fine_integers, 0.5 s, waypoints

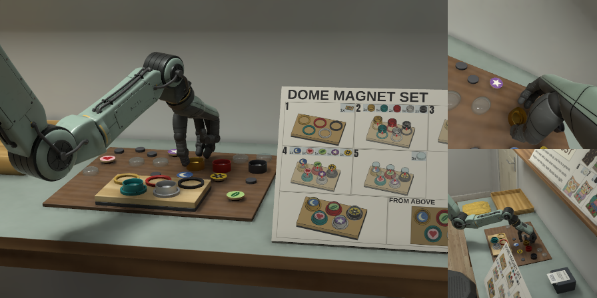R 690 -216 43, 0 1 -100, 95 -30 -1, 50, tips 20 22 149, 31 90 150, 8 91 150, -13 49 80. Base. Camera -882 -771 622, 90 28 -32, 28 -96 -3
69035,-21600,4334,-25289,-18492,-15,4991,1961,2162,14869,3092,9050,14999,832,9076,14997,-1348,4869,7959,0,0,0

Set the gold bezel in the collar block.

69064,-21617,3297,-25372,-18476,83,3945,1959,2427,14869,3091,8052,14998,829,8518,15003,-1348,4854,7927,32,0,3
